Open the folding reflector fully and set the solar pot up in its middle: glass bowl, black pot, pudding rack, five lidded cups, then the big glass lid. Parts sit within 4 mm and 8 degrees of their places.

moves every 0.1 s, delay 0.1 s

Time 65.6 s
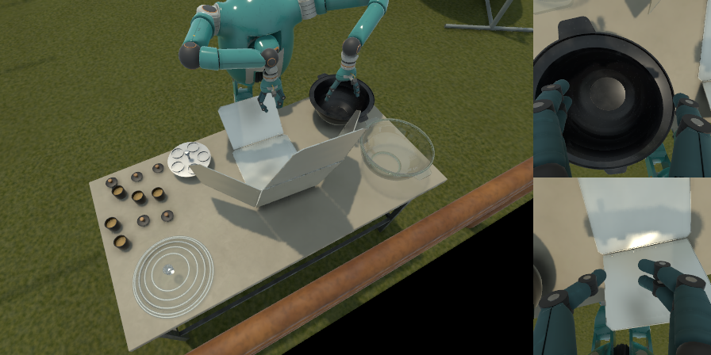C559 R506742491504599486403500476040t500471646i512528647m488528646e429674489 L589742510503599487403500477126t500575646i512426647m488426647e622662578

B486539489
B486540489
B485539490
B485539489
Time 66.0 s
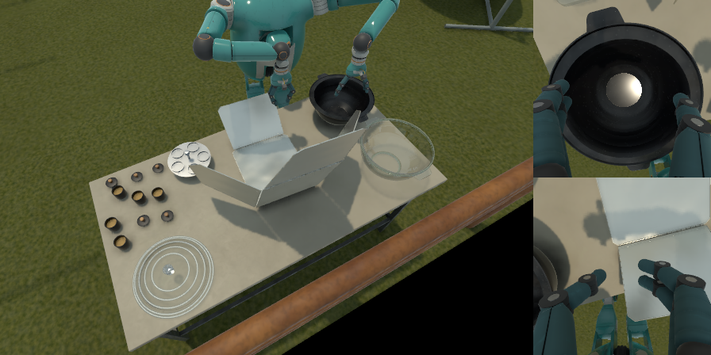C559 R518742501503599486402500480040t500471646i512528647m488528646e441674501 L602742517503599487402500480126t500575646i512426647m488426647e637662584

B485539489
B485541489
B485541489
B485541489
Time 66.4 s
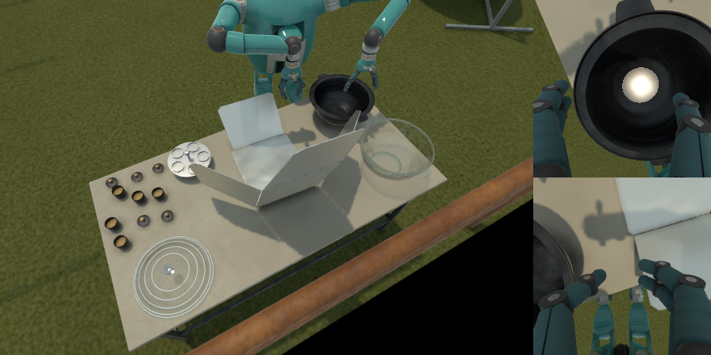C559 R530742511503599486401500483040t500471646i512528647m488528646e453674514 L614742524502599487401500483126t500575646i512426647m488426647e652662591

B485541489
B485541489
B485541488
B484541488
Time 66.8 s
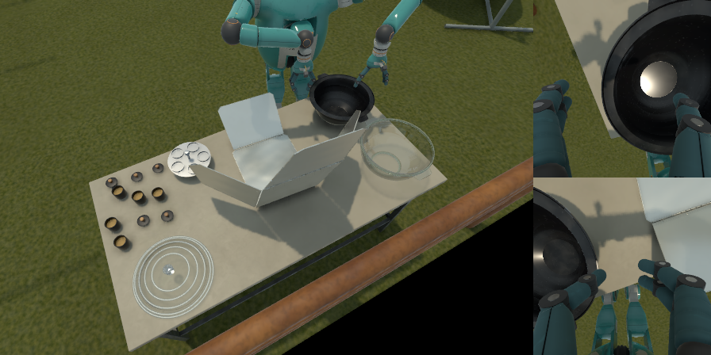C559 R544742522502599486401500487040t500471646i512528647m488528646e469674530 L629742532502599487401500487126t500575646i512426647m488426647e671662597

B484541489
B485540489
B485540489
B485540489
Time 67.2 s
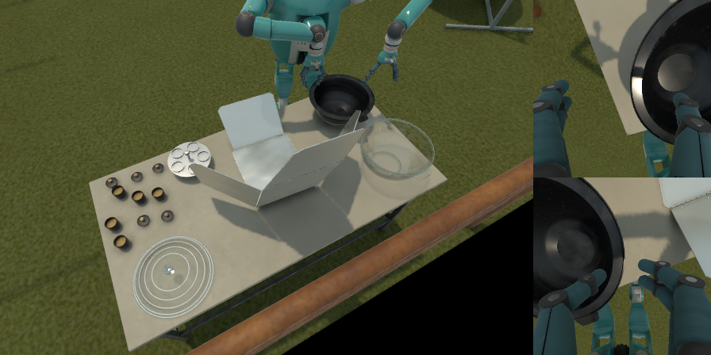C559 R556742530502599486401500490040t500471646i512528647m488528646e479674539 L641742538501599486400500490126t500575646i512426647m488426647e683662601

B486539489
B486539489
B485539490
B485538490
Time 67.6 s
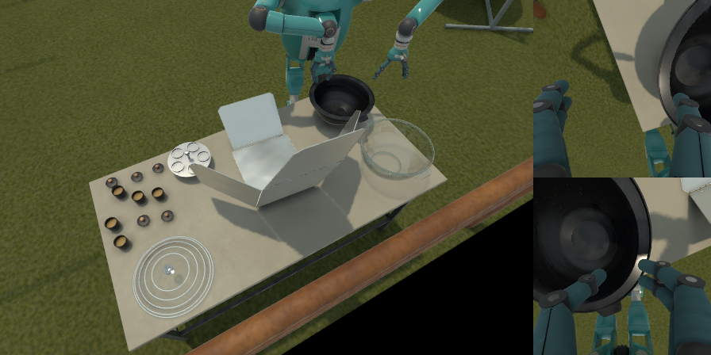C559 R569742539501599486400500493040t500471646i512528647m488528646e492674550 L654742543501599486400500494126t500575646i512426647m488426647e698662605

B486538489
B486538489
B486537490
B487536491
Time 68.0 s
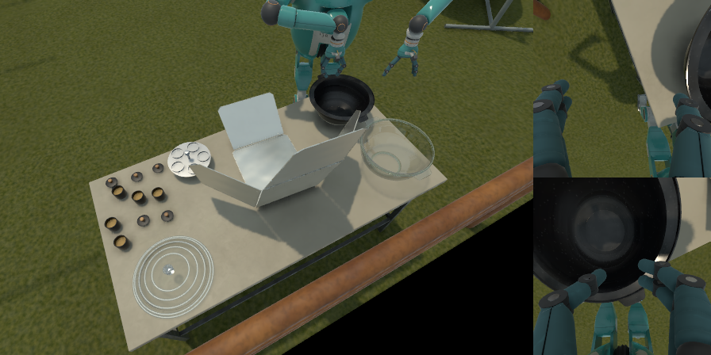C559 R583742547501599486400500497040t500471646i512528647m488528646e509674563 L669742549500599486400500497126t500575646i512426647m488426647e717662610

B487535491
B487535490
B487534490
B488533491
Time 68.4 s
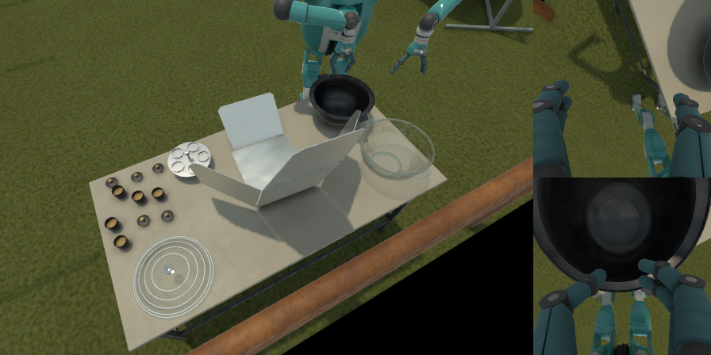C559 R594742553500599486400500500040t500471646i512528647m488528646e518674570 L679742553500599486400500500126t500575646i512426647m488426647e727662612

B488532491
B488531491
B489530492
B489529492
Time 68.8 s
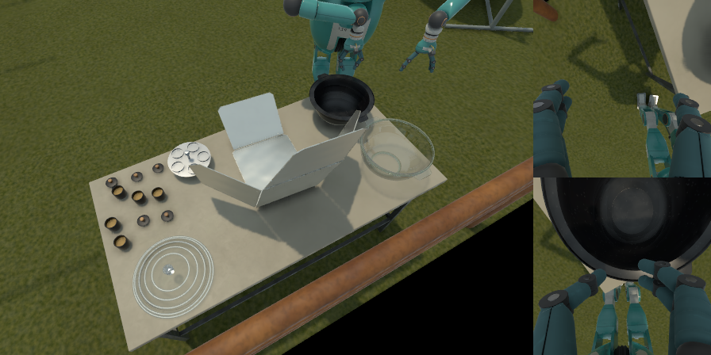C559 R605742559500599486400500502040t500471646i512528647m488528646e530674578 L690742557500599486400500503126t500575646i512426647m488426647e740662614

B489528492
B490527493
B490526493
B490525493
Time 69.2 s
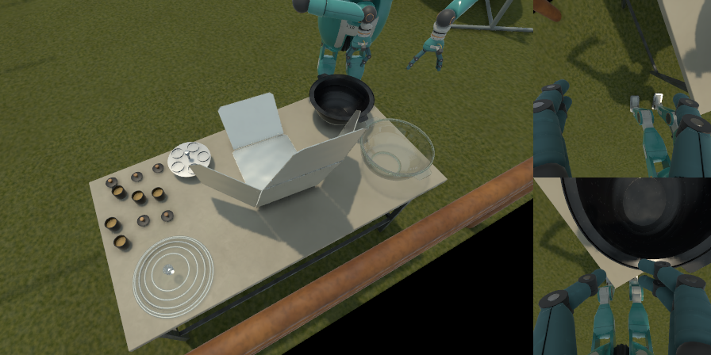C559 R615742564500599486400500505040t500471646i512528647m488528646e541674585 L700742560499599486400500505126t500575646i512426647m488426647e751662616

B491524493
B492523494
B492521494
B492520495
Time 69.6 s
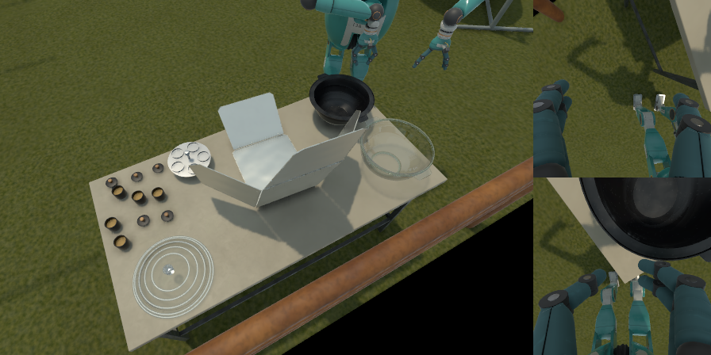C559 R624742569499599486400500507040t500471646i512528647m488528646e551674592 L709742562499599486400500507126t500575646i512426647m488426647e763662618

B493519495
B494517495
B494516495
B494514496
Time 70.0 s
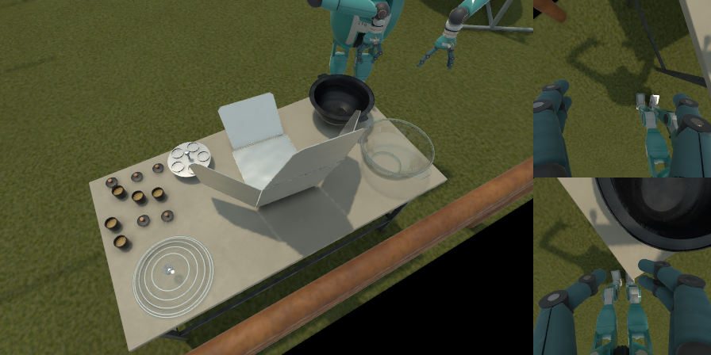C559 R630742571499599486400500508040t500471646i512528647m488528646e557674595 L715742564499599486400500508126t500575646i512426647m488426647e768662618

B495513497
B496512497
B496511497
B496509497
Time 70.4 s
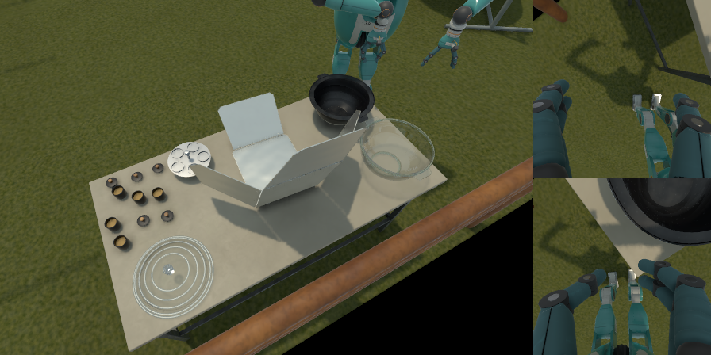C559 R634742573499599486400500509040t500471646i512528647m488528646e562674598 L719742565499599486400500510126t500575646i512426647m488426647e774662619

B497507498
B498506499
B498505499
hold
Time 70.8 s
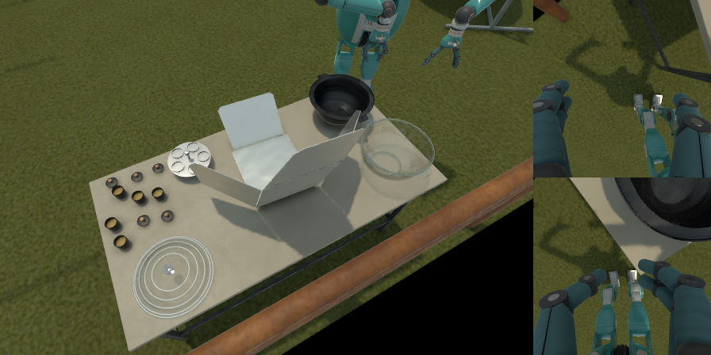C559 R637742575499599486400500510040t500471646i512528647m488528646e565674599 L722742565499599486401500510126t500575646i512426647m488426647e777662619

B500502499
L499500500
hold
hold
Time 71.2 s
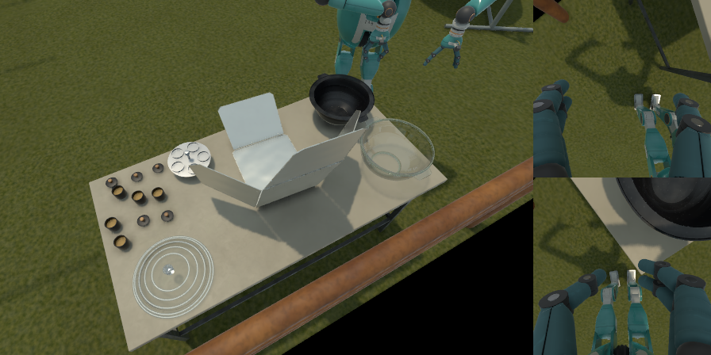C559 R637742575499599486400500510040t500471646i512528647m488528646e566674600 L722742565499599486401500510126t500575646i512426647m488426647e778662619

hold
hold
B503502500
B508506501
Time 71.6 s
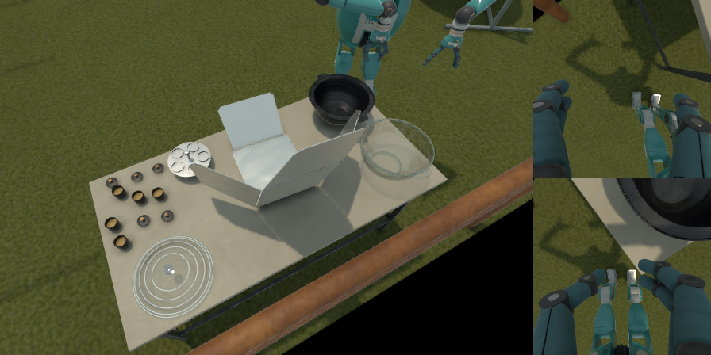C559 R637742575499599486400500510040t500471646i512528647m488528646e566674600 L722742565499599486401500510126t500575646i512426647m488426647e778662619

B515510501
B521514501
B527519502
B533522502
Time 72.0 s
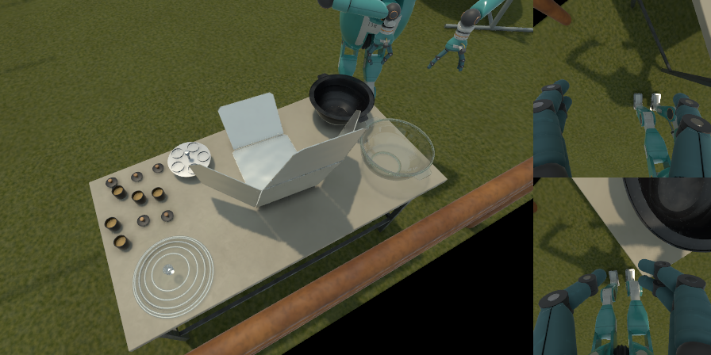C559 R642742567499599486400500510040t500471646i512528647m488528646e569674593 L727742558499599486400500510126t500575646i512426647m488426647e782662613

B538525503
B542529503
B545531503
B549533503
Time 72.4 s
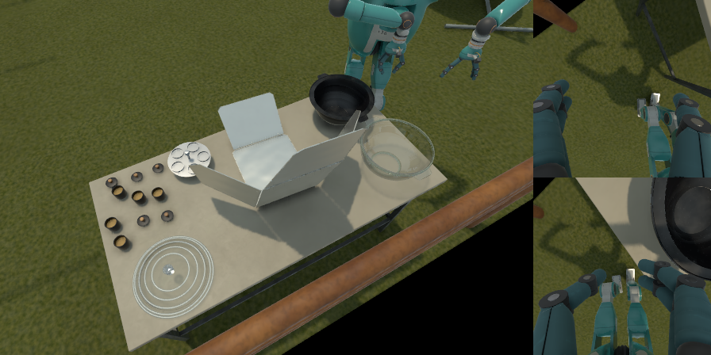C559 R653742549499599486400500509040t500471646i512528647m488528646e580674576 L738742540499599486400500509126t500575646i512426647m488426647e792662597

B552535504
B553537504
B554538504
B555537503
